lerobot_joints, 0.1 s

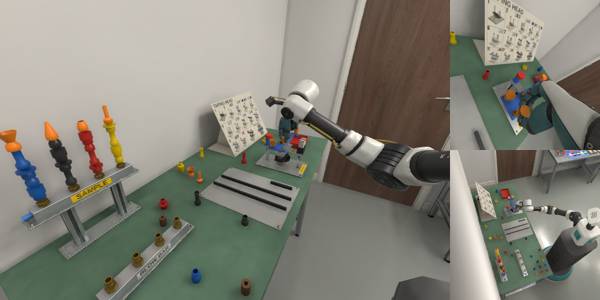R joints 28 49 89 18 -95 51, 470 -598 184, 0 0 -100, 50 -87 0, 17, tips 14 31 124, 24 61 125, 6 64 125, -10 43 56, -22 42 51. Torso joints 378. Base. Camera 272 172 510, 48 -76 -44, -85 -53 -1
{"j1.pos": 28.0, "j2.pos": 49.4, "j3.pos": 89.3, "j4.pos": 17.6, "j5.pos": -94.6, "j6.pos": 50.7, "grip.pos": 18, "thumb_x.pos": 13.6, "thumb_y.pos": 30.7, "thumb_z.pos": 123.8, "index_x.pos": 23.9, "index_y.pos": 61.1, "index_z.pos": 125.0, "middle_x.pos": 5.6, "middle_y.pos": 64.5, "middle_z.pos": 125.3, "ring_x.pos": -9.9, "ring_y.pos": 43.1, "ring_z.pos": 55.8, "little_x.pos": -21.8, "little_y.pos": 41.8, "little_z.pos": 50.9, "t1.pos": 377.7, "forward.pos": 0.0, "left.pos": 0.0, "turn_left.pos": 0.0}

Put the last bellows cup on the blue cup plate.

{"j1.pos": 28.0, "j2.pos": 49.3, "j3.pos": 89.3, "j4.pos": 17.4, "j5.pos": -94.9, "j6.pos": 51.1, "grip.pos": 3, "thumb_x.pos": 14.6, "thumb_y.pos": 36.7, "thumb_z.pos": 122.8, "index_x.pos": 22.4, "index_y.pos": 57.5, "index_z.pos": 123.4, "middle_x.pos": 6.6, "middle_y.pos": 60.5, "middle_z.pos": 124.3, "ring_x.pos": -10.0, "ring_y.pos": 43.4, "ring_z.pos": 55.6, "little_x.pos": -21.4, "little_y.pos": 41.7, "little_z.pos": 50.9, "t1.pos": 377.7, "forward.pos": 0.0, "left.pos": 0.1, "turn_left.pos": 0.0}
